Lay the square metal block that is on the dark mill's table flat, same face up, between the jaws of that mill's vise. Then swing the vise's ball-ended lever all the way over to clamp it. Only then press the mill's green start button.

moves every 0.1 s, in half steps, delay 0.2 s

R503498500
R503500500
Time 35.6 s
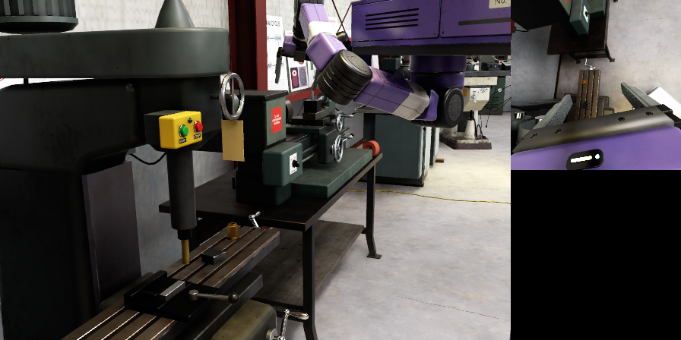C514 R531532661490586550597519486110e553521557

R503508500e500510500
R503520500e500522500
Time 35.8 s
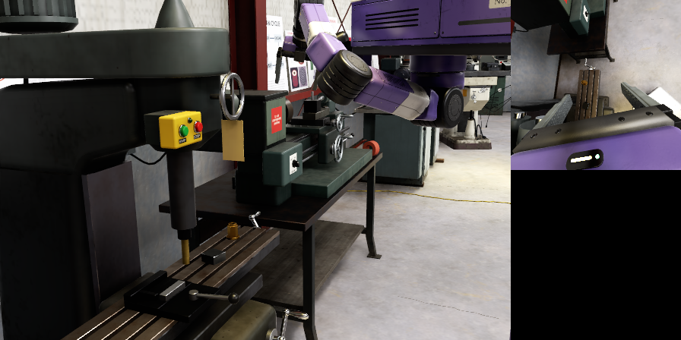C514 R531533661490586550597519486110e553521557

R503530500e500534500
R503538500e500540500
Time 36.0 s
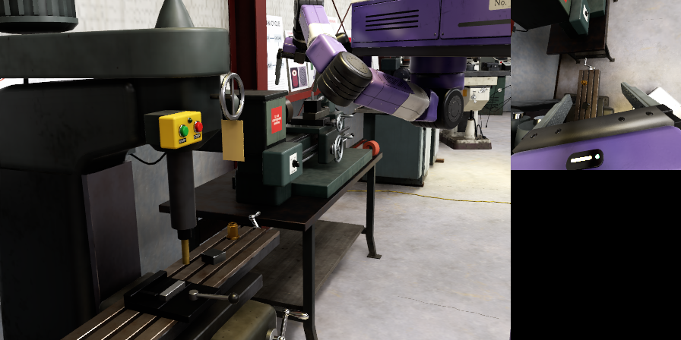C514 R531534661490586550597519486110e553522557

R504546499e500546497
R504546499e500546497
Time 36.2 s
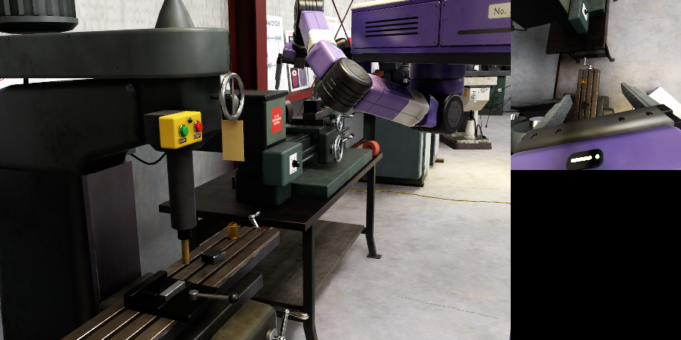C514 R531538661490586550597519486110e553526557

R503542500e500544500
R503538500e500542500
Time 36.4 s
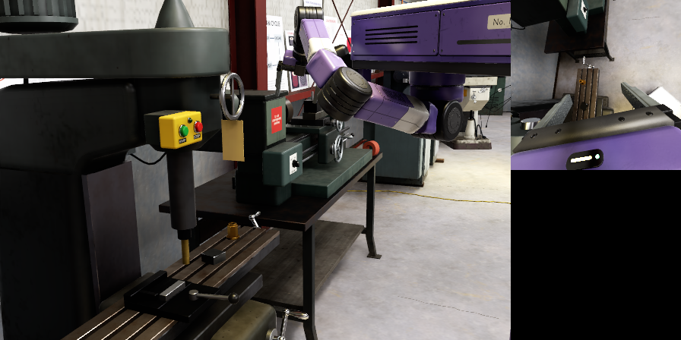C514 R531544661490586550597519486110e553531557

R503538500e500540500
R503538500e500540500
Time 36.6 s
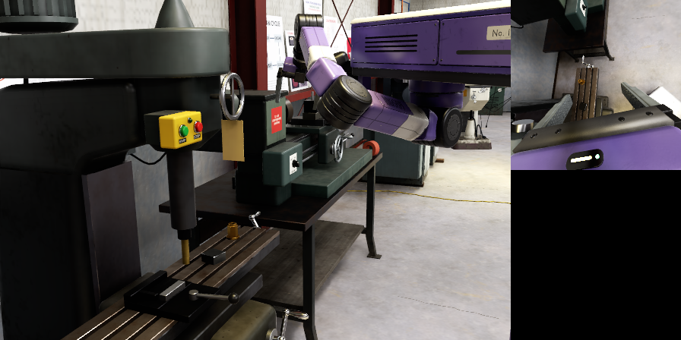C514 R531549661490586550597519486110e553536557

R503540500e500542500
R503540500e500542500
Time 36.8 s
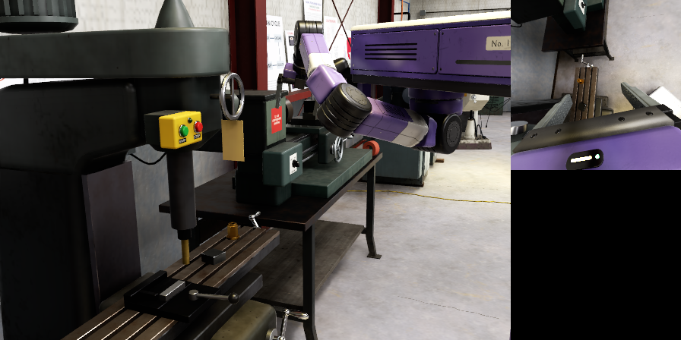C514 R531554661490586550597519486110e553540557

R503536500e500540500
R503536500e500540500
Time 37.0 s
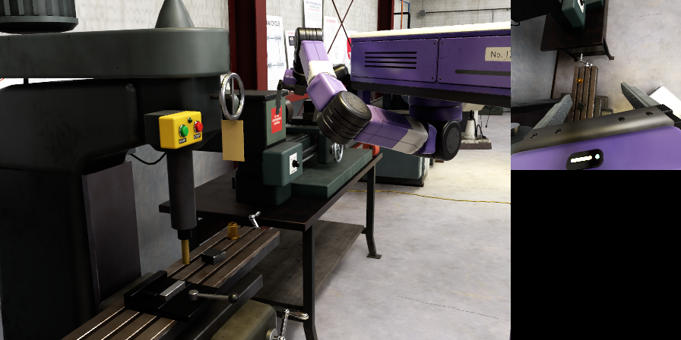C514 R531558661490586550597519486110e553545557

R503536500e500540500
R503540500e500542500
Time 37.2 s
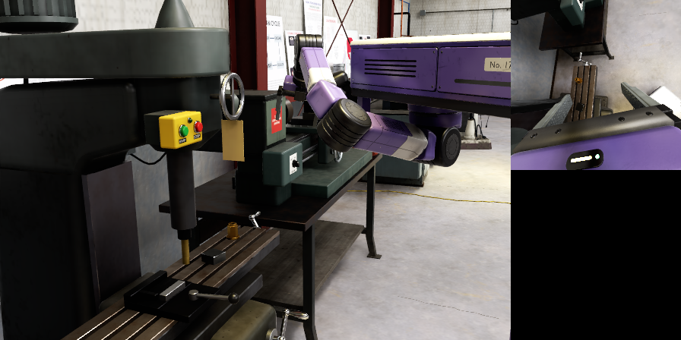C514 R531563661490586550597519486110e553550557

R504540499e500542500
R504538499e500542500
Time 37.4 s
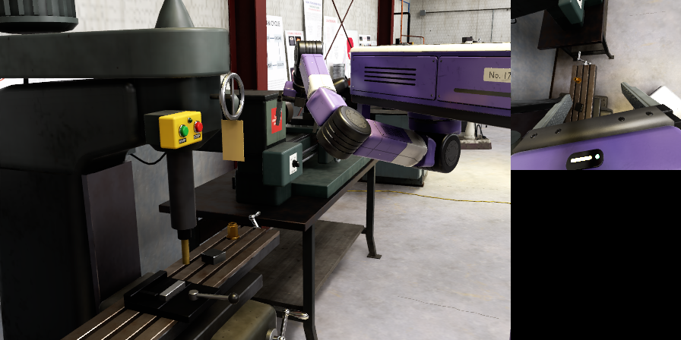C514 R531567661490586550597519486110e553554557

R503538500e500540500
R503536500e500538500
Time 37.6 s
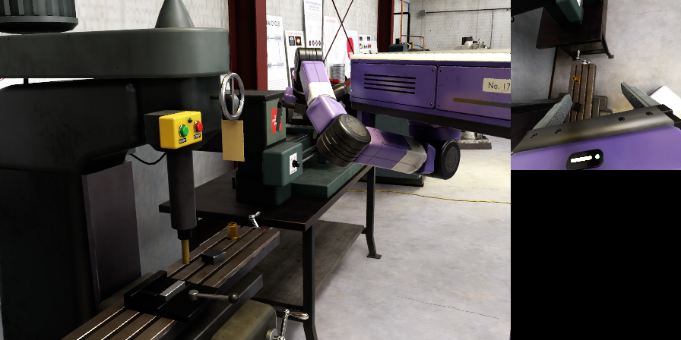C514 R531572661490586550597519486110e553559557

R503534500e500536500
R503528500e501532502
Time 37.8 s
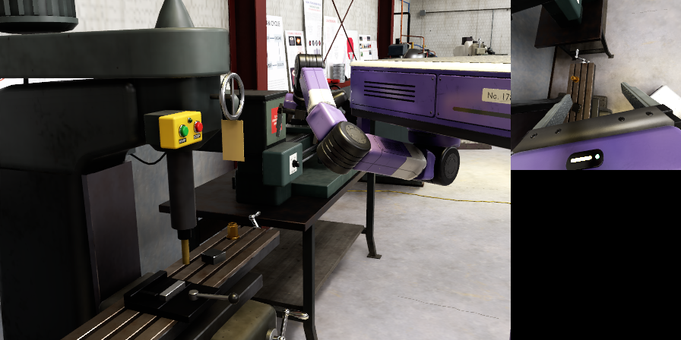C514 R531577661490586550597519486110e553564557

R503518500e501526504
R503508500
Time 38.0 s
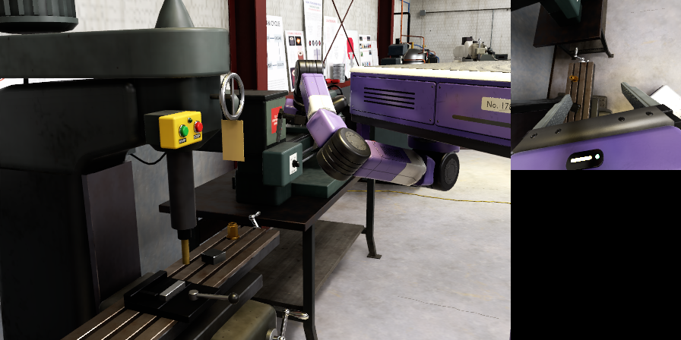C514 R531581661490586550597519486110e553568557

hold
hold
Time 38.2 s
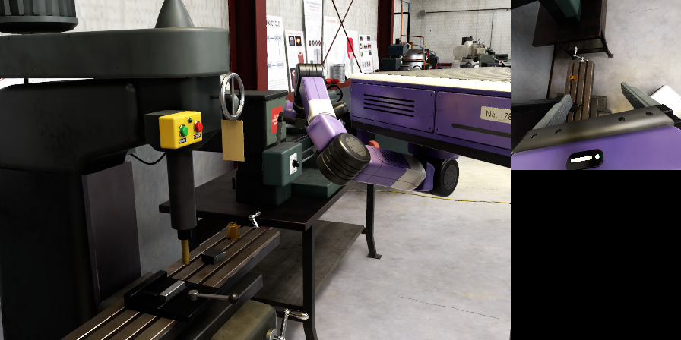C514 R531582661490586550597519486110e553571557

hold
R503498500
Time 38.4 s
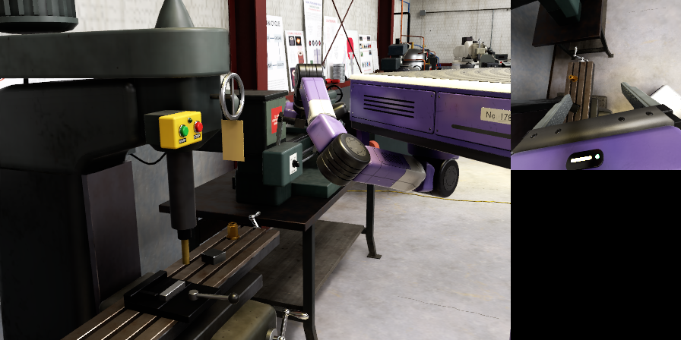C514 R531582661490586550597519486110e553571557

hold
R492512499500494500500
R476532498500486497500
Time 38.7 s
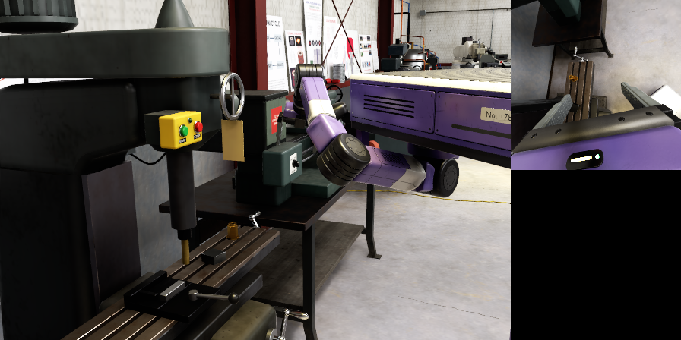C514 R531582661490586550597519486110e553571557

R458554496499476496500
R445570496499468496500
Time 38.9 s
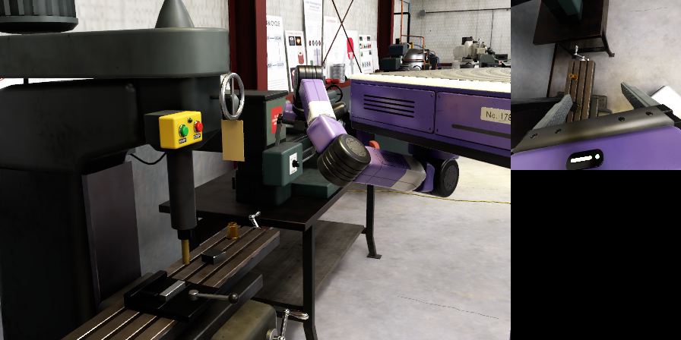C514 R529585660489586550598519490110e553572557

R438580496502464496500
R433582497503464500500
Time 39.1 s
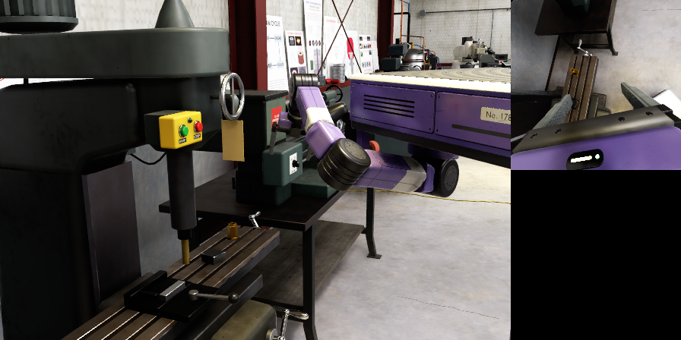C514 R524592660485586548599517500110e553574556

R432582498502464503500
R433580500502464506500
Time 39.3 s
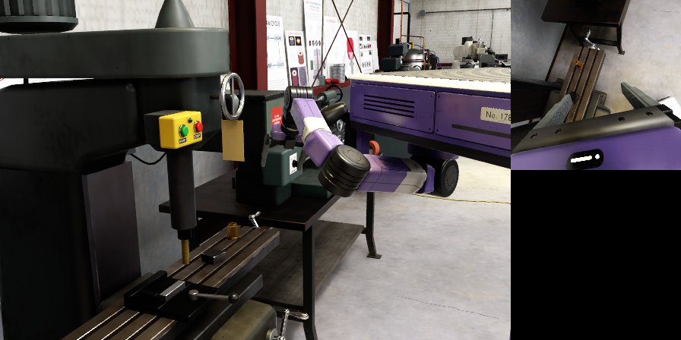C514 R516601660480586547598515514110e553578555

R432580503503464508500
R432578503503464510500
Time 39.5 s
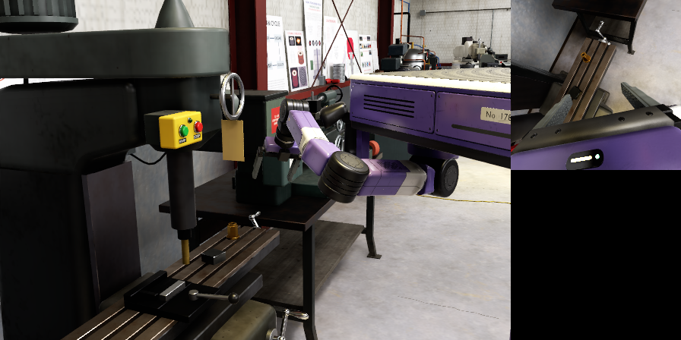C514 R509611660473586544595516527110e553581554

R432578503504464512500
R434578504506466511497
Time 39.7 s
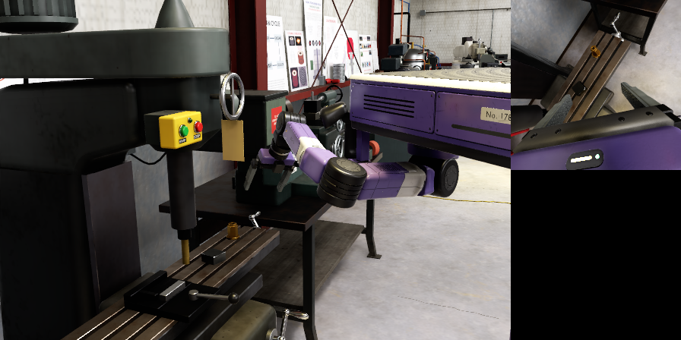C514 R501620660465584541590518540110e552585555

R434580504510470510500
R434580501513474508493
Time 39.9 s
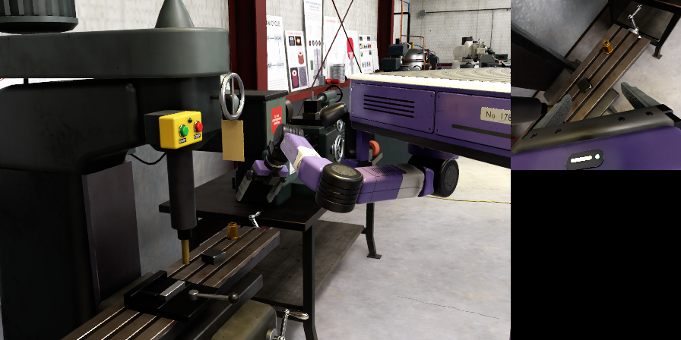C514 R493629660457582537583521552110e550589556

R436580500519480506500
R437580499525486504494
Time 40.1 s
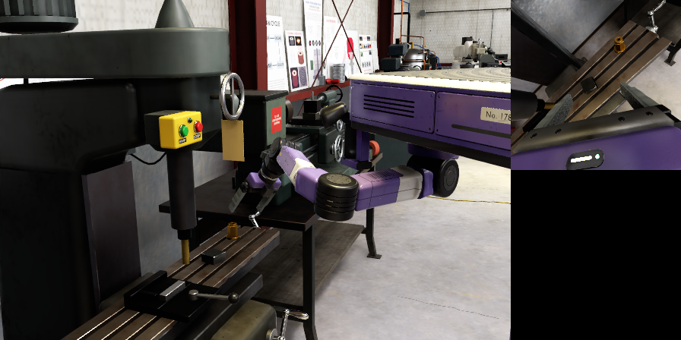C514 R485638660450579535576521561103e549595557

R439580495530490503500
R441576494532494503500
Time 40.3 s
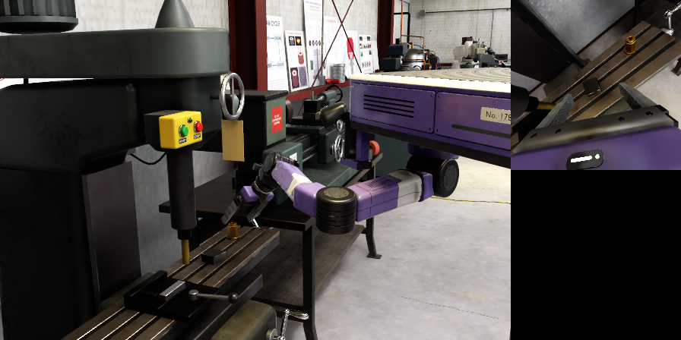C514 R478647661447576538572517568097e549604558

R451564494527496503500
R465546496520498503500
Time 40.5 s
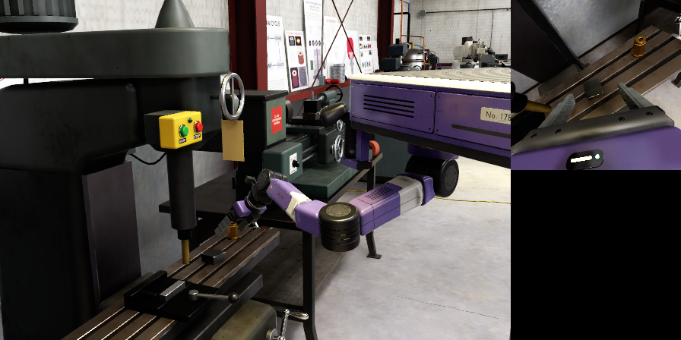C514 R471657660445571544569509571097e551615557

R480524497511498502500
R494506499506498501497
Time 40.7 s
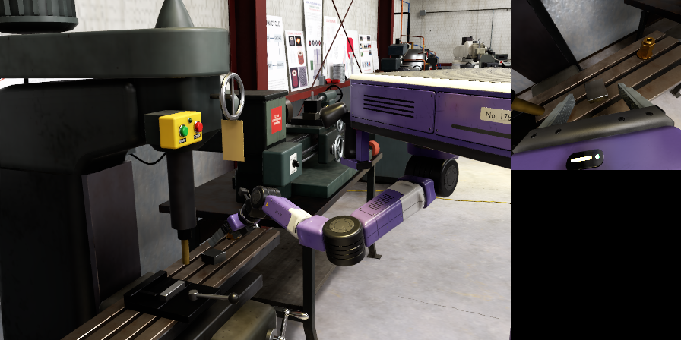C514 R466663660445566550569503573097e554624557

R500498500501500502497
R502498499500500500497
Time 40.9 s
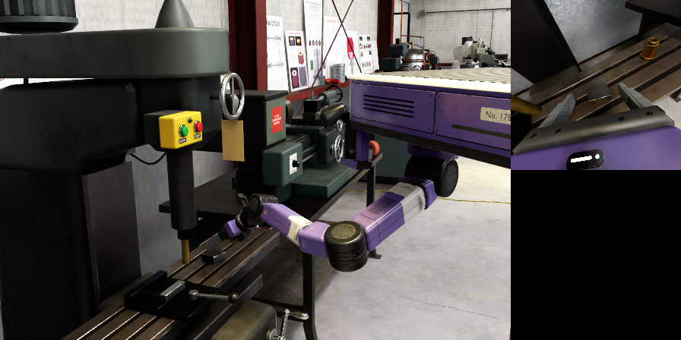C514 R465666659444564552568500573097e556628557

hold
hold
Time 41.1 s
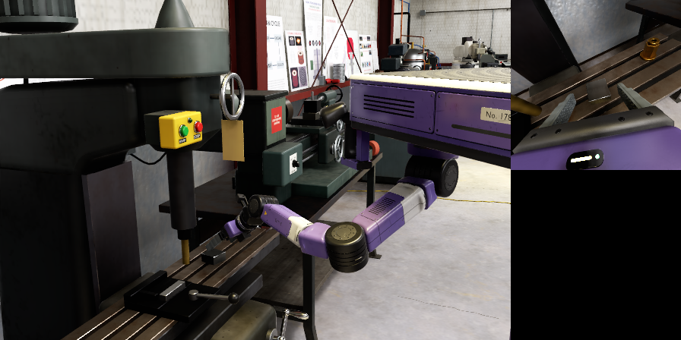C514 R465666659444564552568500573094e556629557

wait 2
R503496500
R504494502
R504494502
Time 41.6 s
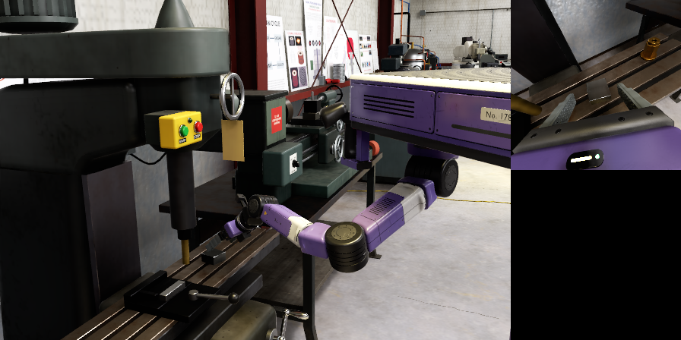C514 R465666659444564552568500573094e556629557

hold
hold
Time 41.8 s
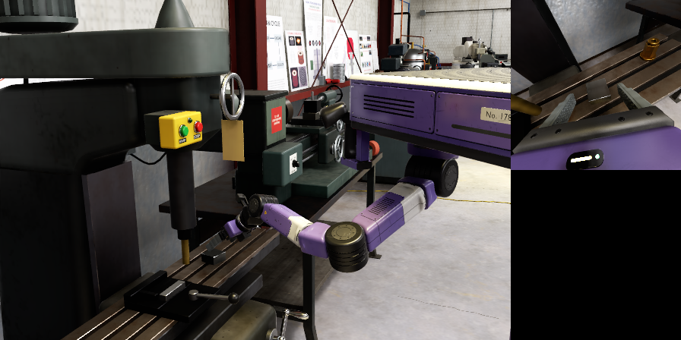C514 R465665659444564552568500573094e556629557

R493512510500496500500
R484528522500492500496
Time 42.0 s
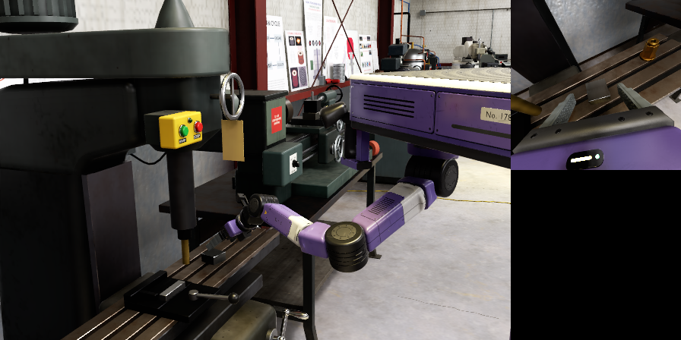C514 R465665659444564552568500573094e556629557

R479540528500492500500
R471542529500492500500
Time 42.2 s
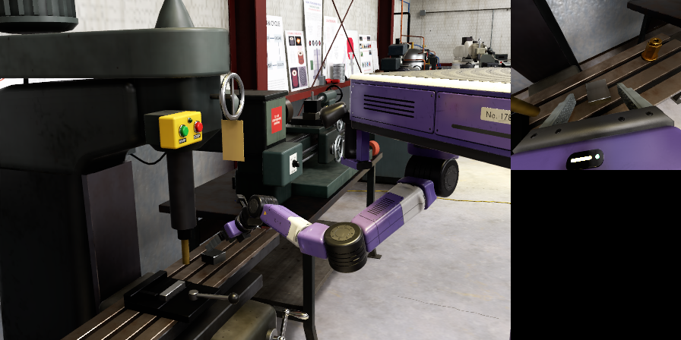C514 R464668661443564551567500574094e555630558

R473534525
R480522517
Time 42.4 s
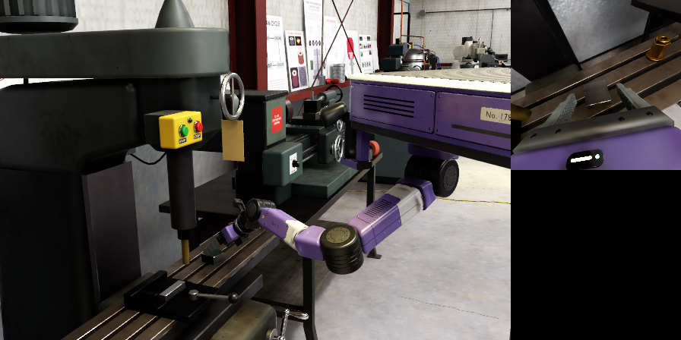C514 R461673664442565549564500576090e554633563

R490510510
hold
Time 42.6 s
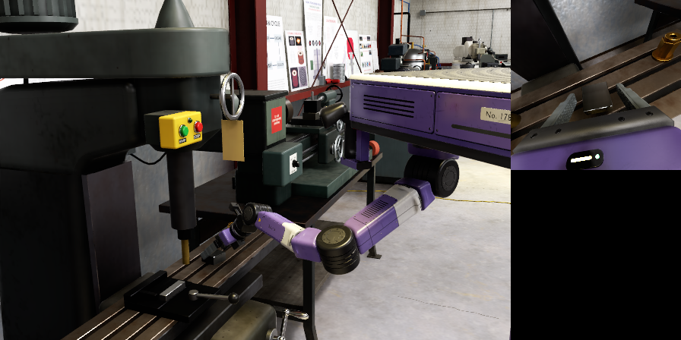C514 R458676667441565549563499577090e552635567

hold
R502496499500498503460
